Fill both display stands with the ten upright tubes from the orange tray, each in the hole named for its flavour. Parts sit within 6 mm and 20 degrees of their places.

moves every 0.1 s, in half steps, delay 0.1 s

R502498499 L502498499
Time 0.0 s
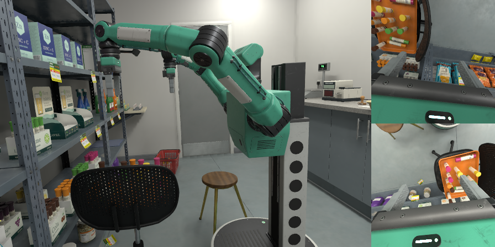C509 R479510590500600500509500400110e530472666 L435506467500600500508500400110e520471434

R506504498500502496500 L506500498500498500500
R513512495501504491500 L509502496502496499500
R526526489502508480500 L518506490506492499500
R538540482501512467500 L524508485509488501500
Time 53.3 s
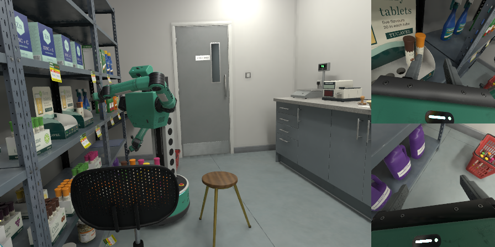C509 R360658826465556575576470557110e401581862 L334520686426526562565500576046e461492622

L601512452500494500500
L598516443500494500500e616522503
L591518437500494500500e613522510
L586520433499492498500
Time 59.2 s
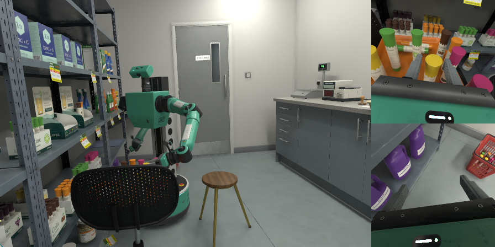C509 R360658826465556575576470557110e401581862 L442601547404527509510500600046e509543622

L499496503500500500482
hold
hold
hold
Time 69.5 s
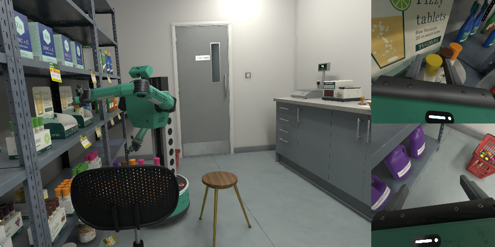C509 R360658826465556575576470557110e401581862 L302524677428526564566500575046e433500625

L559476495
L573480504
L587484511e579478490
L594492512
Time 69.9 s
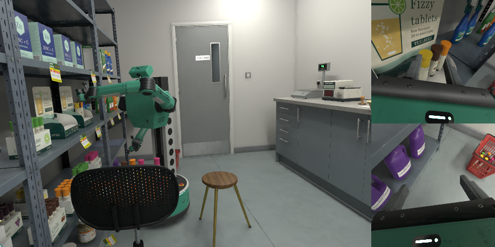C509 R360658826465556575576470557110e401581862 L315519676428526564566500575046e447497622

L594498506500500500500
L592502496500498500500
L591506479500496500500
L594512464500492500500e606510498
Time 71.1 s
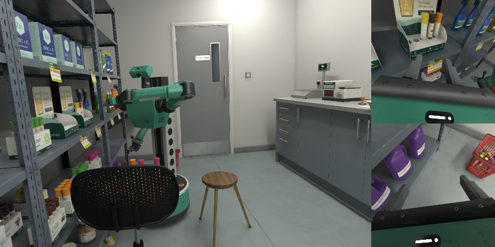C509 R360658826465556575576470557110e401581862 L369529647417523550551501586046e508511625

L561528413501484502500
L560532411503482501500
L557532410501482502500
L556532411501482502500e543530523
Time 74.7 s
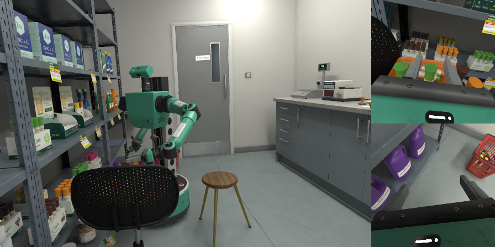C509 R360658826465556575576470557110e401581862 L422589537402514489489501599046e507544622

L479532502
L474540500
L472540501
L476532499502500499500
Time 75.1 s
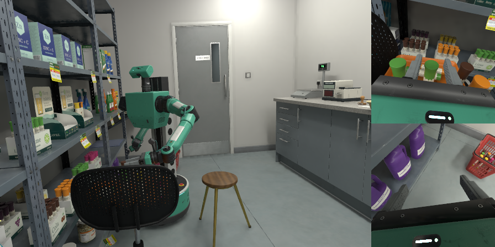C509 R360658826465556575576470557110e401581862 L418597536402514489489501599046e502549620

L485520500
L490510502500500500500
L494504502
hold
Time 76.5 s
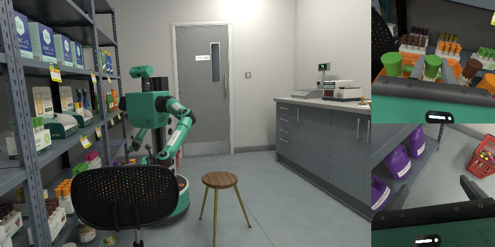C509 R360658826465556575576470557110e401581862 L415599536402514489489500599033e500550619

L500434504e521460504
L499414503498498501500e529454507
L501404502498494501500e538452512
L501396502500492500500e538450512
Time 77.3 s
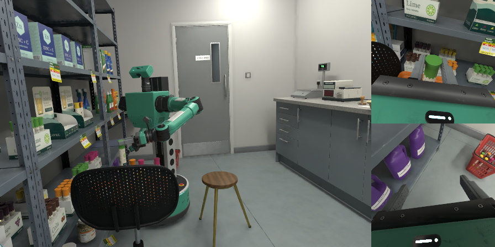C509 R360658826465556575576470557110e401581862 L414561537403514481480500598033e513530625

L469396529498486501500
L456402539500486500500
L447410544500486500500
L437420551500486500500e501452508
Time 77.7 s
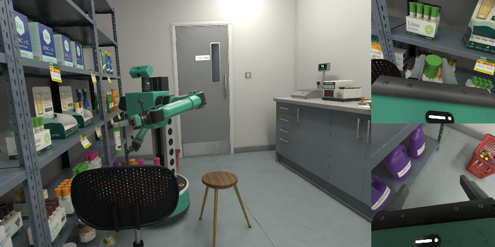C509 R360658826465556575576470557110e401581862 L406541544405514471470500595033e518522628

L431428553500486500500e494446507
L428434557500486500500e484444503
L425442558500486500500e477440503
L421448560498486501500
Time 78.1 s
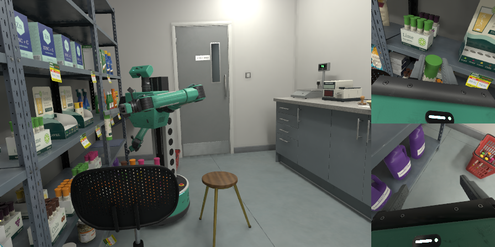C509 R360658826465556575576470557110e401581862 L391528555409514461461500592033e515510629

L417452561500486500500
L415458560500488500500
L412462559500490500500
L411470557500490500500
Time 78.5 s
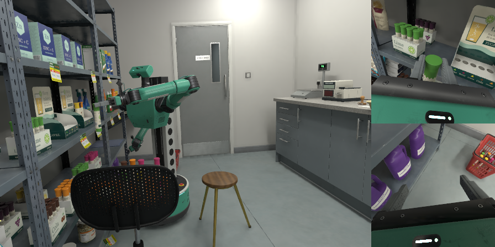C509 R360658826465556575576470557110e401581862 L373519567413514453453500588033e504496629

L411476556500490500500
L419482550498492501500e428462494
L432486540498494501500e439476494
L455494526
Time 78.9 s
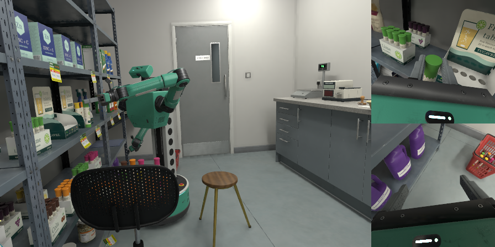C509 R360658826465556575576470557110e401581862 L357516576416514448447501585033e490487628

L470496517
L486496508500500500500
hold
hold
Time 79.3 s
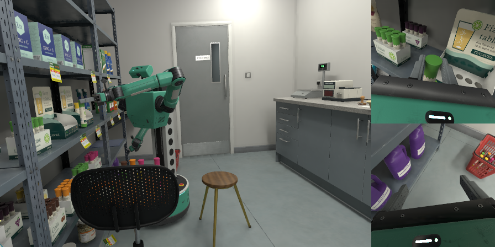C509 R360658826465556575576470557110e401581862 L352516578416514447447500585033e486485628

hold
L492498501
L480498500
L462498499500498500500
L446496497
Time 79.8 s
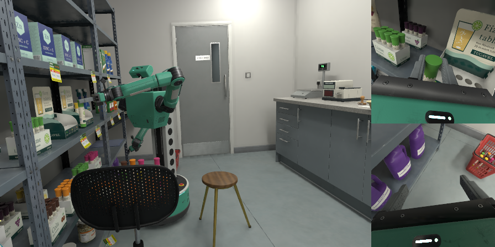C509 R360658826465556575576470557110e401581862 L350516577416514447447501585033e482485627

L429496496
L416496492
L412498492500498500500
L414496493
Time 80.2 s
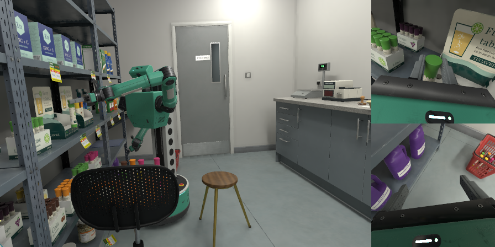C509 R360658826465556575576470557110e401581862 L334516575417514447446500584033e465484627

L421494494
L430494495
L439496495
L448496496
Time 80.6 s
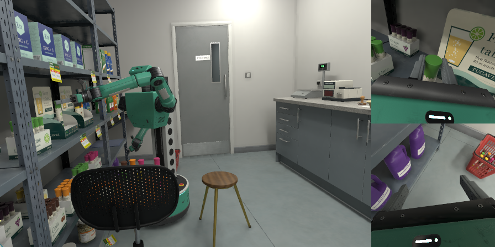C509 R360658826465556575576470557110e401581862 L318515573417514446445500584033e449485628

L464500498
L480502500
L494500501
hold
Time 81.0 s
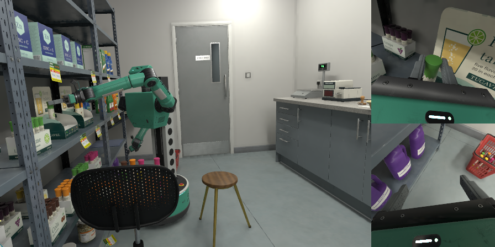C509 R360658826465556575576470557110e401581862 L311516572417514446445500584033e443486629

L501498502
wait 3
L503498501
hold
L503498503
hold
hold
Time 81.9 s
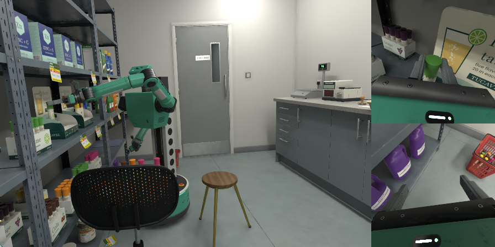C509 R360658826465556575576470557110e401581862 L311516572417514446445500584033e443486628

hold
L500500500
L499504498
L497506499
L500508500
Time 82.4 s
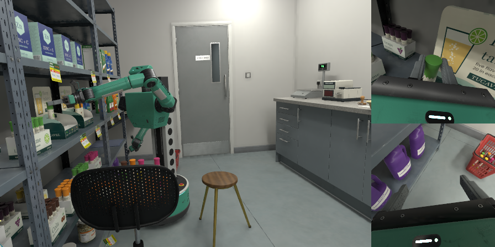C509 R360658826465556575576470557110e401581862 L311517572417514446445500584033e443487628

L501508502
L503508501
L501506502
L501508502
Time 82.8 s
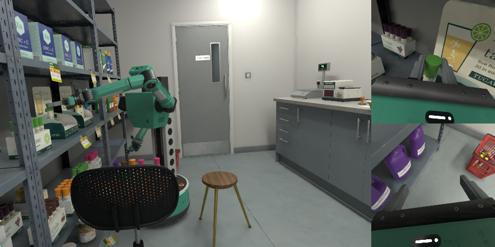C509 R360658826465556575576470557110e401581862 L311519572417514446445500584033e443489627

L501508502
L503508501
L503506501
L503508501
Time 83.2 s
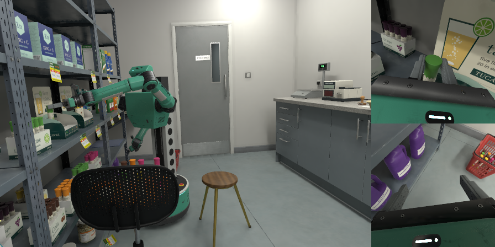C509 R360658826465556575576470557110e401581862 L311522572417514446445500584033e443490626

L501508502
L501508502
L501508502
L503508501
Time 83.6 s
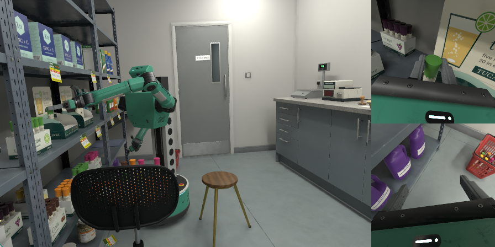C509 R360658826465556575576470557110e401581862 L311524572417514446445500584033e443492625

L503506501
hold
hold
hold
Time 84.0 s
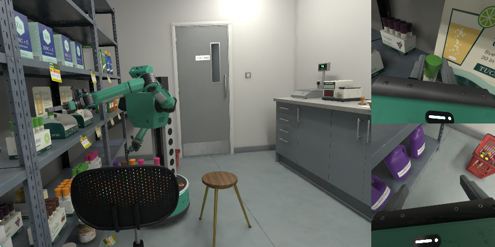C509 R360658826465556575576470557110e401581862 L311525572417514446445500584033e443493625

L502496504500500500513
hold
L501498502
hold
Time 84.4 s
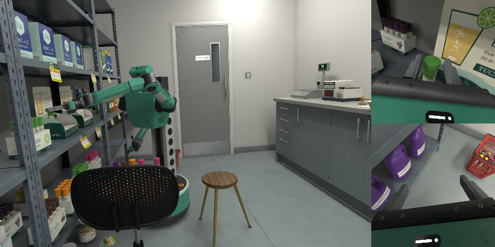C509 R360658826465556575576470557110e401581862 L311525572417514446445500584046e443493625

L504496505
L513492510
L524484516
L535480520
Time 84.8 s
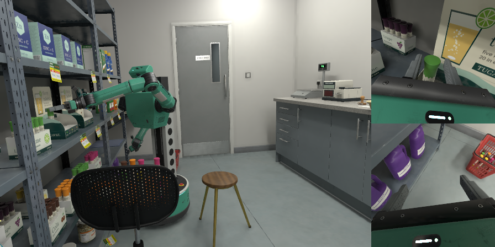C509 R360658826465556575576470557110e401581862 L313524573417514446445500584046e446491625

L551476522
L566476522
L580482520
L590490518
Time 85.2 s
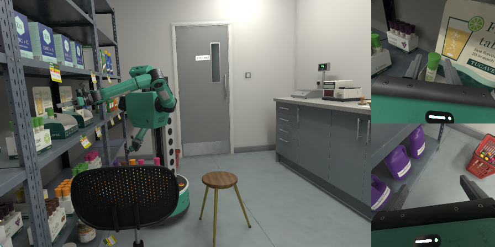C509 R360658826465556575576470557110e401581862 L326519578417514446445500584046e459486625

L589496514
L578498510
L570504507500496500500
L572508506500490500500
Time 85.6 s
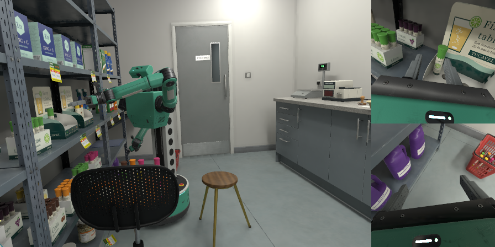C509 R360658826465556575576470557110e401581862 L345520580418514444444500583046e476486626

L584514508500486500500e574526499
L598518506500482500500e588550493
L608526504500478500500e588554497
L608530504498474501500e582556500
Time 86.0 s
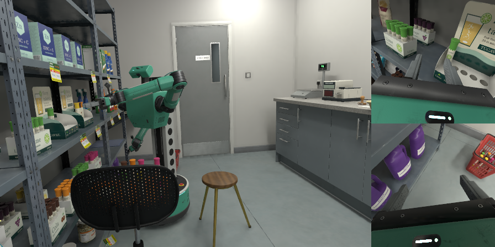C509 R360658826465556575576470557110e401581862 L363524581425514435434500575046e493494626

L604536504500472500500e573552504
L603540502500470500500e564548507
L605544501500468500500e560556507
L604548499500464500500e553554506
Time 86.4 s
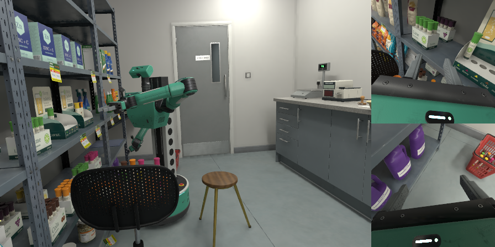C509 R360658826465556575576470557110e401581862 L385532582441514421420500560046e508505627

L602550495500462500500
L599552497498462501500
L596556496500462500500e528548503
L596558496500460500500e522548501
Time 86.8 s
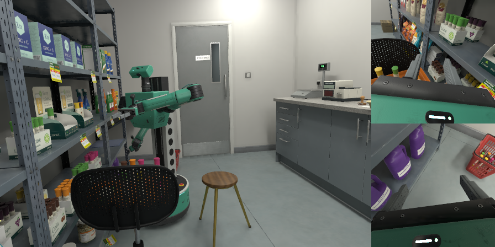C509 R360658826465556575576470557110e401581862 L409545580467514407406500533046e516515628

L595562494500460500500
L591564494500462500500
L589568490500464500500e517548504
L587572491500468500500e523546508
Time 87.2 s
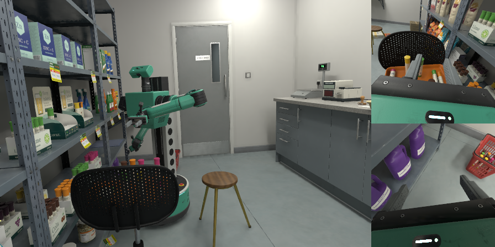C509 R360658826465556575576470557110e401581862 L425556579490514401401500510046e520524629

L587574489500470500500
L581574487498472501500
L574580486500474500500e513540505
L569582484500476500500
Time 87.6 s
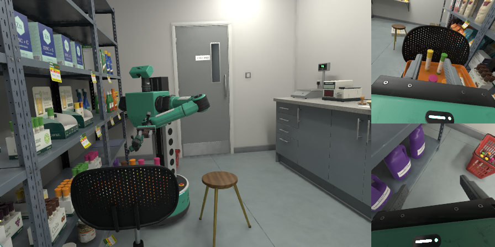C509 R360658826465556575576470557110e401581862 L443573576509514401400500490046e523532631

L560576483500480500500
L546564485500486500500
L532550488500490500500
L518534492
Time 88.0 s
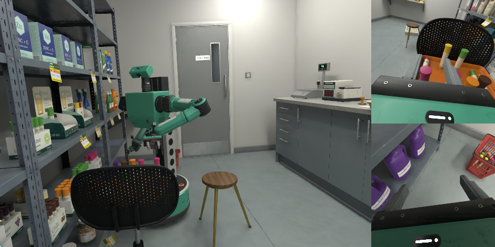C509 R360658826465556575576470557110e401581862 L453587573521514403402500479046e524537631

L509518496
hold
hold
L501498502
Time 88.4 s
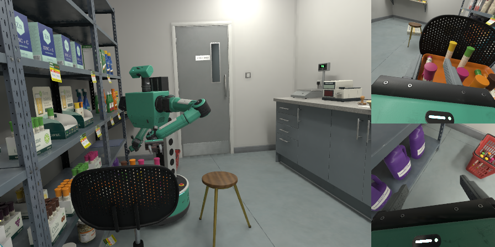C509 R360658826465556575576470557110e401581862 L454590572521513403402500479046e523538631

hold
L499502498
L499510494
L503522486
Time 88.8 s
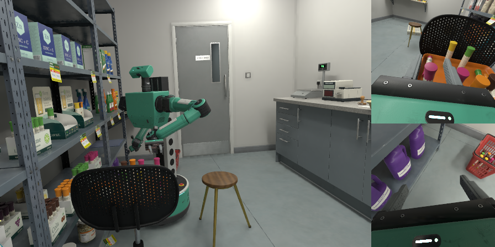C509 R360658826465556575576470557110e401581862 L455591571521514403402500478046e523538631

L504536479
L505540476502500499500
L504534479
L502524484
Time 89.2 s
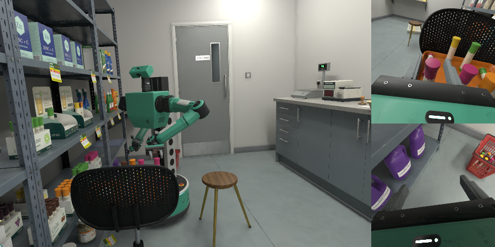C509 R360658826465556575576470557110e401581862 L456599566521514403402500478046e521540629

L501514491
L500506496
hold
L499498503
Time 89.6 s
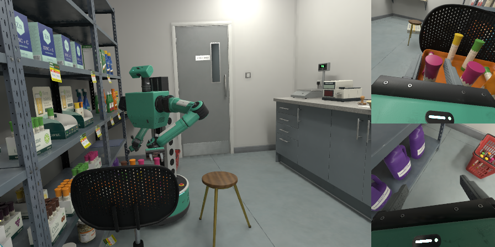C509 R360658826465556575576470557110e401581862 L456601564521514403402500478046e520541628

L499498503499500498482
hold
hold
hold
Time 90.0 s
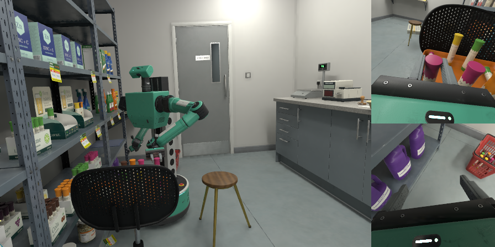C509 R360658826465556575576470557110e401581862 L456601565522514403402501478033e520541628

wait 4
L497496503
hold
hold
hold
L498486501
L498474501
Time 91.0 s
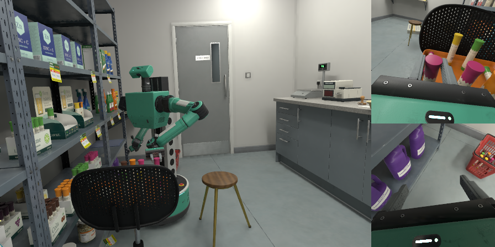C509 R360658826465556575576470557110e401581862 L456600565522514403402501478033e520541628

L501452502
L501434502499502503500
L501420502499506503500
L499414503500510500500
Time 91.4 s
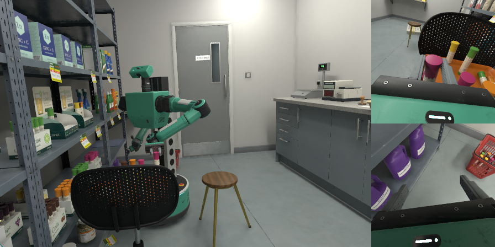C509 R360658826465556575576470557110e401581862 L456589565520514403402500480033e525538632

L499400503499514498500
L497388503498520501500
L491382504498524501500
L481382506498528501500
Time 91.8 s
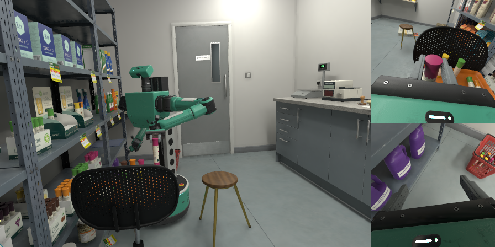C509 R360658826465556575576470557110e401581862 L455567565507514401400500493033e537535643

L459392511498530501500
L439400515498532501500
L421410519499532498500
L411420521499532498500e482478484
